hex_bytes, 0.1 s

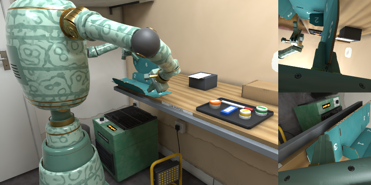R 38 332 1040, -44 66 62, -39 -76 53, 0. L -18 221 1377, 52 49 -70, 82 -4 58, 2. Base. Camera 396, -2 31 95, 100 5 0

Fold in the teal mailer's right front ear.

8067FA7FC800800800FFC800800800800800800FFF800800800
